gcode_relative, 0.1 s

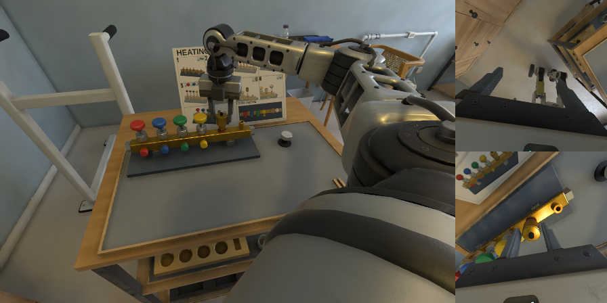R 459 -416 938, 0 0 -100, -84 -55 0, 43. L 364 275 1073, 0 0 -100, 0 -100 0, 110. Base. Head -47 43. Camera 97 -60 1269, 50 -53 -69, -73 -69 0

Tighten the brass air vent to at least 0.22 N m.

T1 G91 G1 X0.0 Y0.0 Z0.0 A0.0 B0.0 C10.6 S42.6
